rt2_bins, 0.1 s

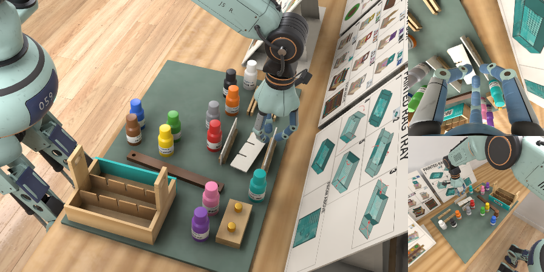R 647 -31 91, 1 0 -100, 44 -90 0, 17, tips 0 -16 147, 14 8 147, -15 8 147. Base. Camera 676 -772 821, -17 68 -72, 97 26 2

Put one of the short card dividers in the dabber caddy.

0 129 128 121 128 128 128 225 128 128 128 128 128 128 128 128 128 128 128 128
